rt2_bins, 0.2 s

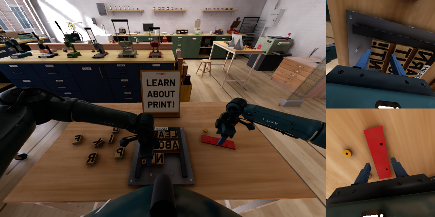R 457 -299 45, 0 0 -100, -97 26 0, 59. L 357 61 52, 0 0 -100, 100 0 0, 55. Base. Head 0 40. Camera 114 0 533, 77 0 -64, 0 -100 0

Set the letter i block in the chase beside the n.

0 128 128 128 128 128 128 119 141 154 134 128 128 131 127 128 128 128 128 128
